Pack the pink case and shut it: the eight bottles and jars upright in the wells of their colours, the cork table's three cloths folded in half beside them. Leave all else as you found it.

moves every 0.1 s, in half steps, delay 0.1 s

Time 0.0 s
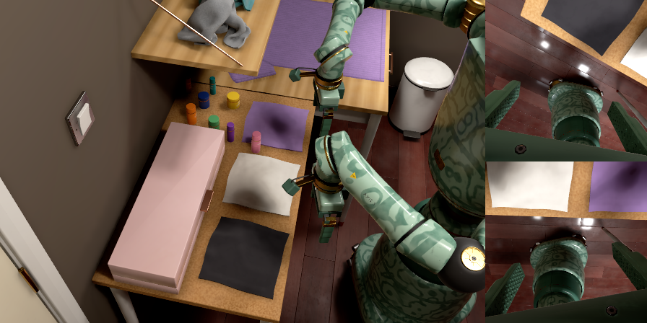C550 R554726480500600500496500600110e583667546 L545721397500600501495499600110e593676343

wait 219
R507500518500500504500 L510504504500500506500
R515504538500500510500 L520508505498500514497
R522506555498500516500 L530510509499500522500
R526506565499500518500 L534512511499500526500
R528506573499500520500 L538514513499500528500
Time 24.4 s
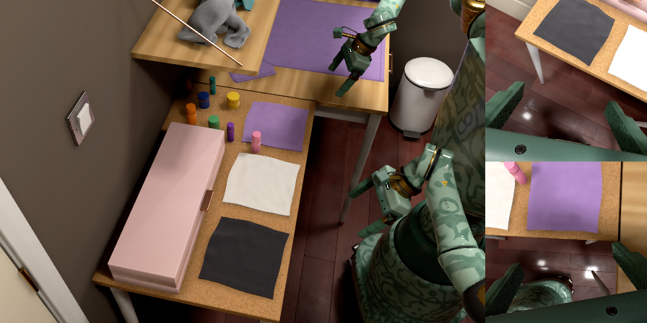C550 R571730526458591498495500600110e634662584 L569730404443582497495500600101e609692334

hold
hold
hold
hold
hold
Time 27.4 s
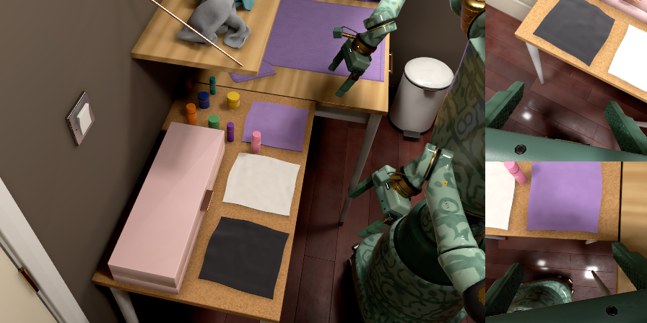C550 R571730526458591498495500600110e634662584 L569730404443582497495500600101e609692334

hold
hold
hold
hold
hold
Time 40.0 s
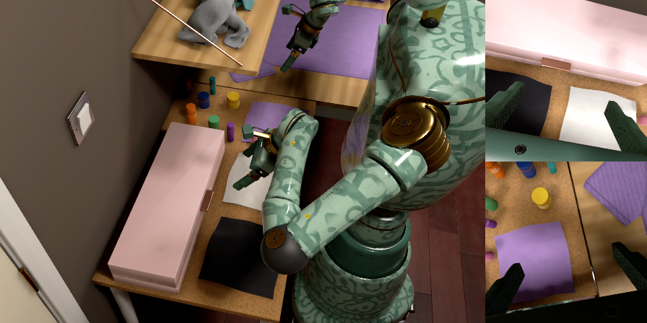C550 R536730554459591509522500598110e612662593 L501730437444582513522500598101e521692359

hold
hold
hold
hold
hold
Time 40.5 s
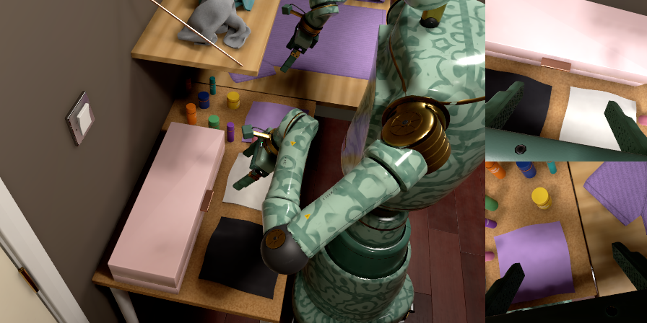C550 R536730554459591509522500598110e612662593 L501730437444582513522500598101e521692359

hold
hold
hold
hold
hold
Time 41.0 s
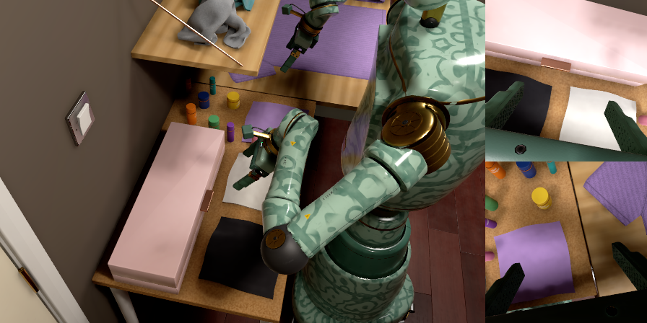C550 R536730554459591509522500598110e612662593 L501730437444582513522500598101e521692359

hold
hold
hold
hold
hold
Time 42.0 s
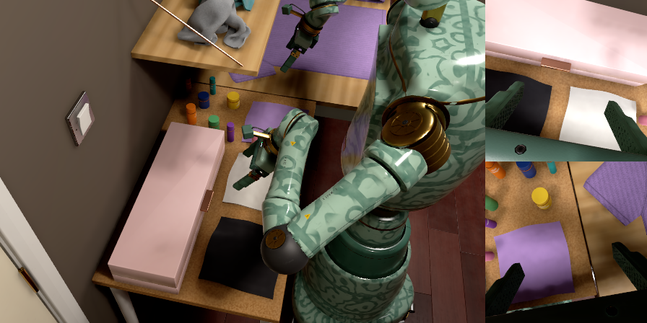C550 R536730554459591509522500598110e612662593 L501730437444582513522500598101e521692359

hold
hold
hold
hold
hold
hold
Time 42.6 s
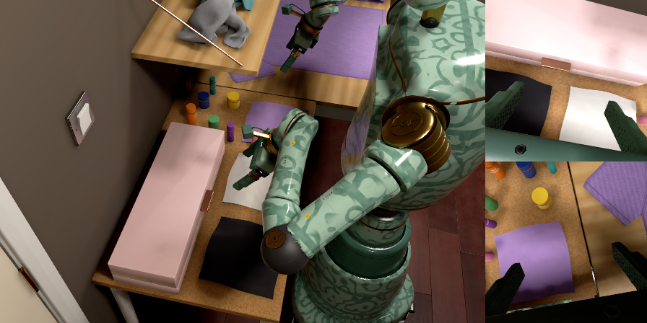C550 R536730554459591509522500598110e612662593 L501730437444582513522500598101e521692359

hold
hold
hold
hold
hold
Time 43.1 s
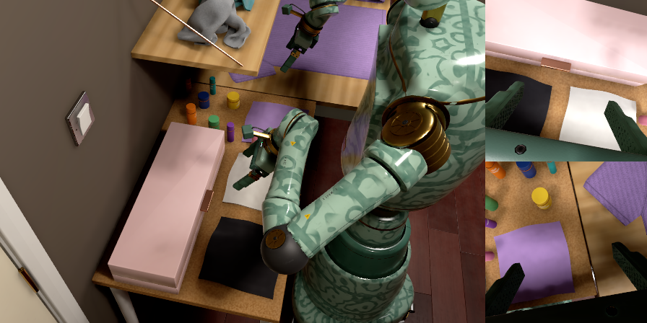C550 R536730554459591509522500598110e612662593 L501730437444582513522500598101e521692359

hold
hold
hold
hold
hold
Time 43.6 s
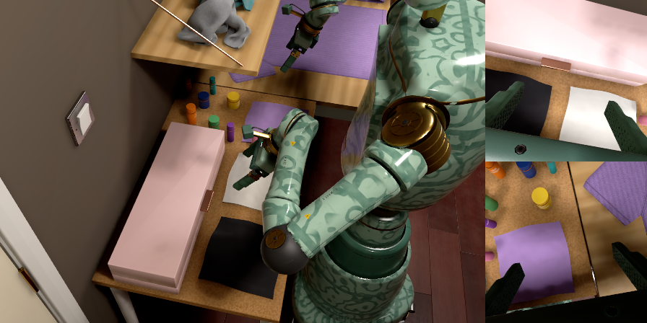C550 R536730554459591509522500598110e612662593 L501730437444582513522500598101e521692359

hold
hold
hold
hold
hold
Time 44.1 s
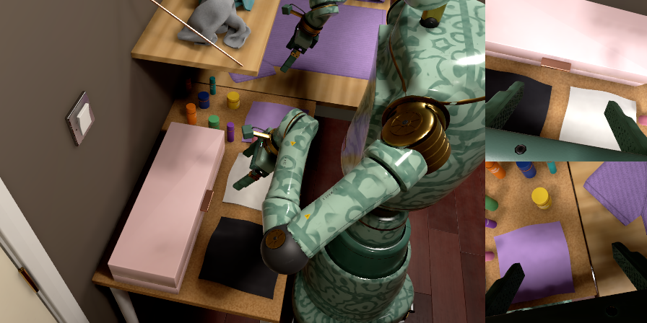C550 R536730554459591509522500598110e612662593 L501730437444582513522500598101e521692359

hold
hold
hold
hold
hold
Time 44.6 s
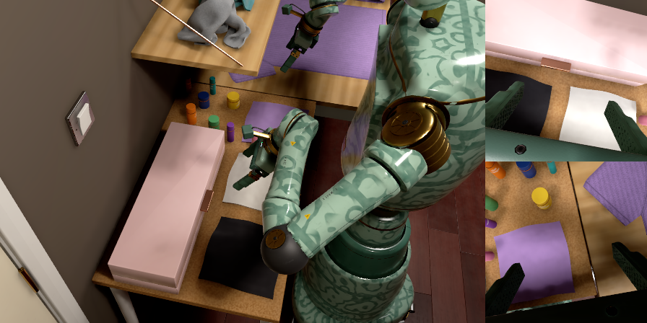C550 R536730554459591509522500598110e612662593 L501730437444582513522500598101e521692359

hold
hold
hold
hold
hold
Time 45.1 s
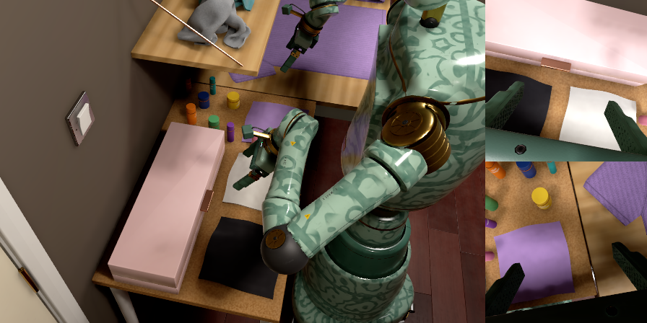C550 R536730554459591509522500598110e612662593 L501730437444582513522500598101e521692359

hold
hold
hold
hold
hold
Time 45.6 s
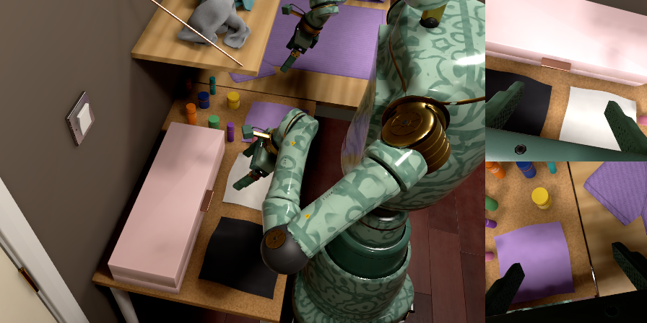C550 R536730554459591509522500598110e612662593 L501730437444582513522500598101e521692359

hold
hold
hold
hold
hold
hold
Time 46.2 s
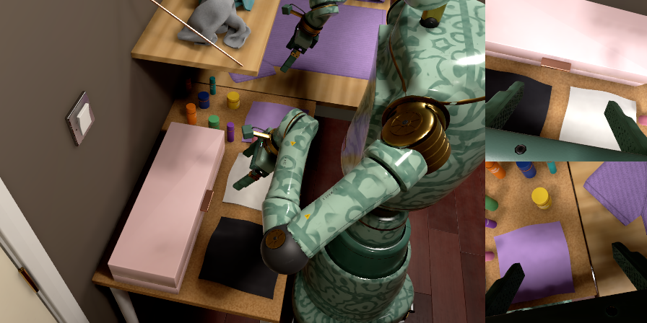C550 R536730554459591509522500598110e612662593 L501730437444582513522500598101e521692359

hold
hold
hold
hold
hold
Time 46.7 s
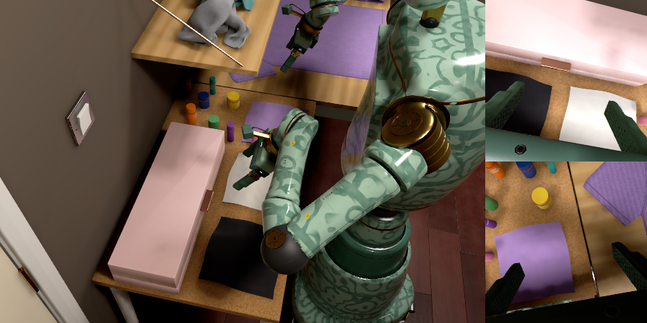C550 R536730554459591509522500598110e612662593 L501730437444582513522500598101e521692359

hold
hold
hold
hold
hold
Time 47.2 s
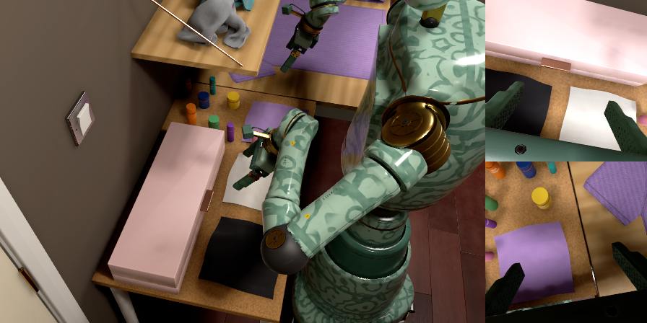C550 R536730554459591509522500598110e612662593 L501730437444582513522500598101e521692359

hold
hold
hold
hold
hold
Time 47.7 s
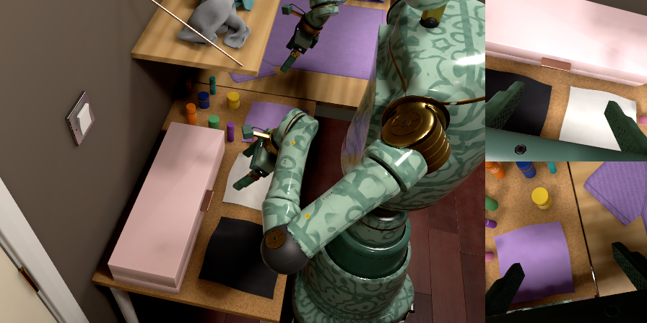C550 R536730554459591509522500598110e612662593 L501730437444582513522500598101e521692359

hold
hold
hold
hold
hold
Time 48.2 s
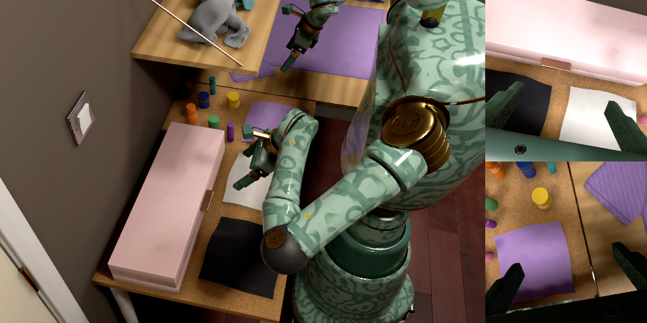C550 R536730554459591509522500598110e612662593 L501730437444582513522500598101e521692359

hold
hold
hold
hold
hold
hold
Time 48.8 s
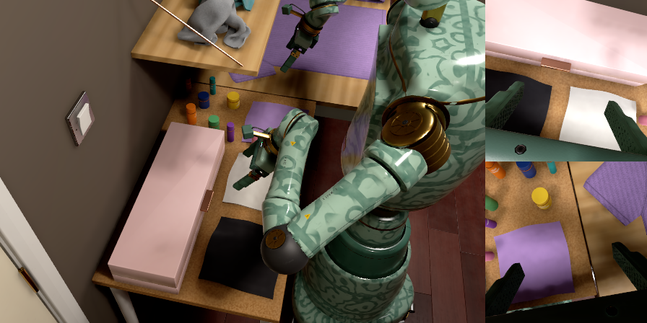C550 R536730554459591509522500598110e612662593 L501730437444582513522500598101e521692359

hold
hold
hold
hold
hold
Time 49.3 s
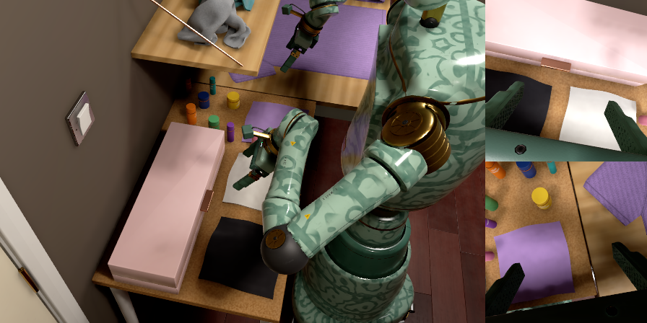C550 R536730554459591509522500598110e612662593 L501730437444582513522500598101e521692359

hold
hold
hold
hold
hold
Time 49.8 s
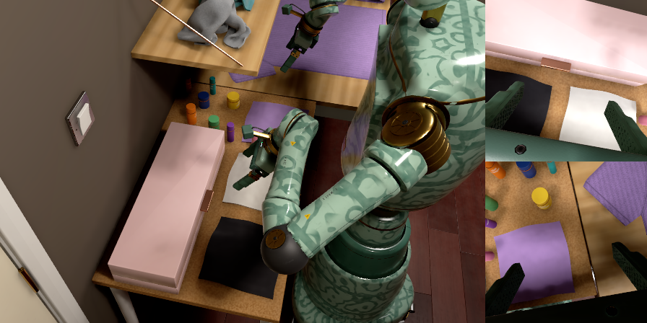C550 R536730554459591509522500598110e612662593 L501730437444582513522500598101e521692359

L493512498502500506500
L484528497502500512497
L476542497503500518500
L472550496505500522500
L469556495506500525500
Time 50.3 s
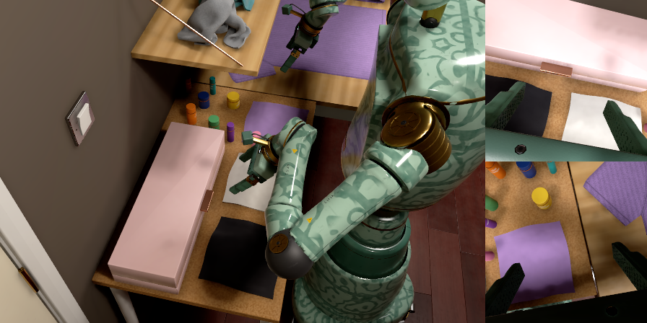C550 R536730554459591509522500598110e612662593 L497737437437576514522500598098e525696357

L467558494506500527500
L467558494506500527500e515516495
L469554495506500525497
L474546496505502522500
L480540496504502520500
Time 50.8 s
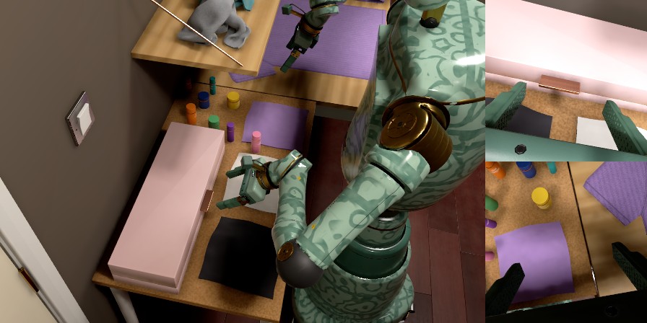C550 R536730554459591509522500598110e612662593 L488752436421559517521500598095e529701357

L484532497505500515500
L487524498504500511500
L493512498
L497504499
hold
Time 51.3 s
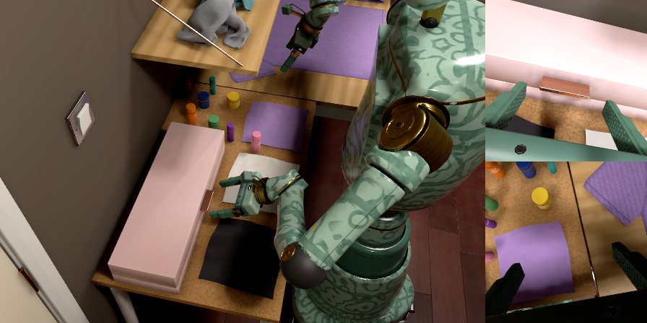C550 R536730554459591509522500598110e612662593 L484758435415550518521500598095e531704358

hold
hold
hold
hold
hold
hold
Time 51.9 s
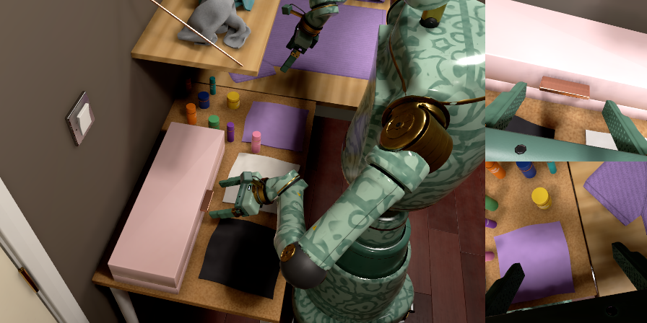C550 R536730554459591509522500598110e612662593 L484758435415550518521500598095e531704358

hold
hold
hold
hold
hold
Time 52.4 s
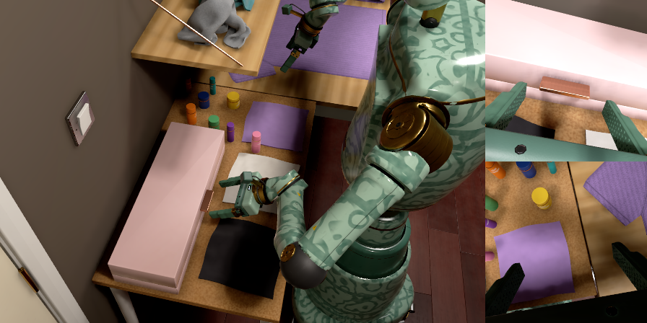C550 R536730554459591509522500598110e612662593 L484758435415550518521500598095e531704358

hold
hold
hold
hold
hold
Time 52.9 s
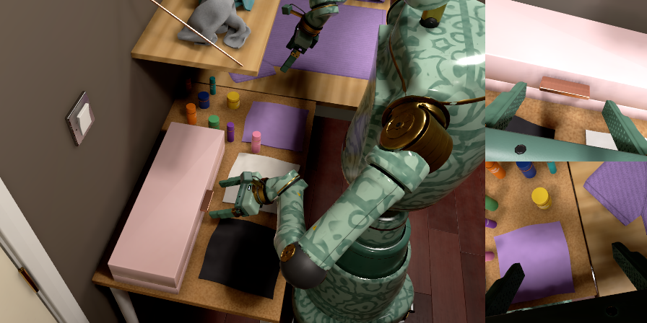C550 R536730554459591509522500598110e612662593 L484758435415550518521500598095e531704358

hold
hold
hold
hold
hold
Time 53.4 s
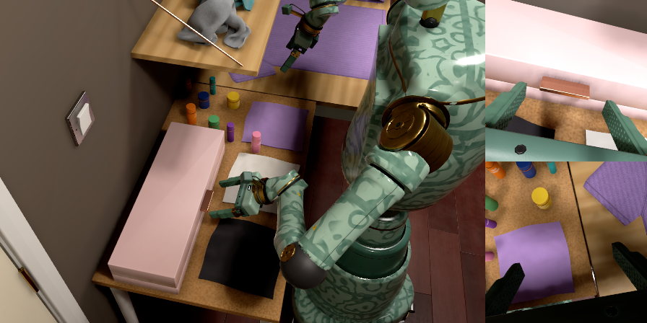C550 R536730554459591509522500598110e612662593 L484758435415550518521500598095e531704358

hold
hold
hold
hold
hold
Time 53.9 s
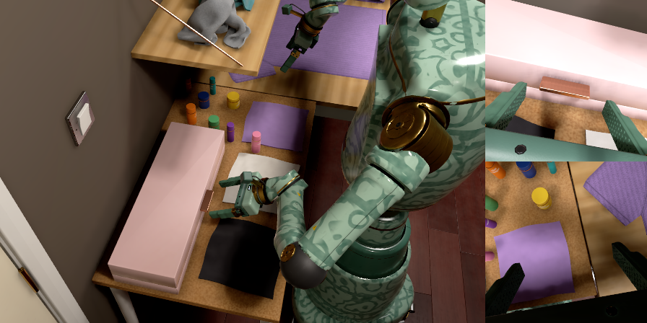C550 R536730554459591509522500598110e612662593 L484758435415550518521500598095e531704358

hold
hold
hold
hold
hold
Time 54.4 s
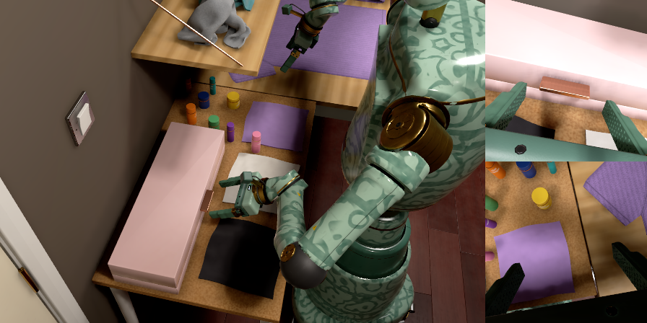C550 R536730554459591509522500598110e612662593 L484758435415550518521500598095e531704358

hold
hold
hold
hold
hold
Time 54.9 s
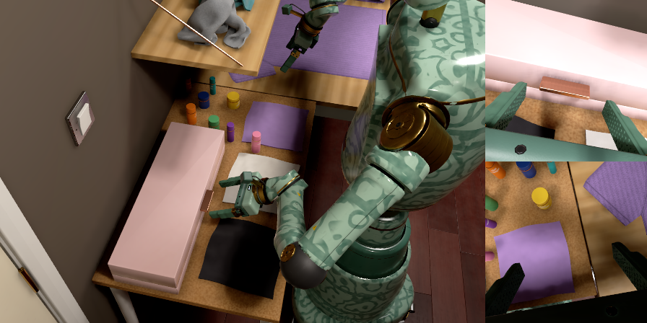C550 R536730554459591509522500598110e612662593 L484758435415550518521500598095e531704358

hold
hold
hold
hold
hold
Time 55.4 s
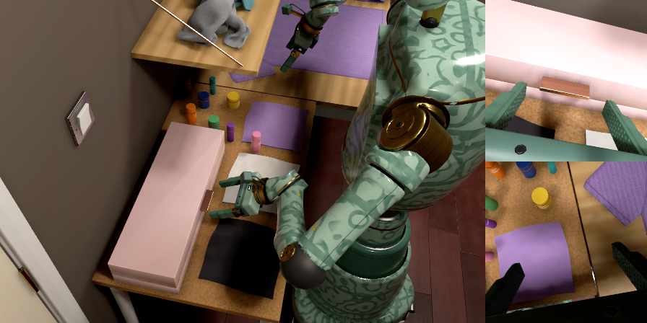C550 R536730554459591509522500598110e612662593 L484758435415550518521500598095e531704358

L494502502500500500497
L488506502
L482510503
L478512505500500500496
L478512505e487496512
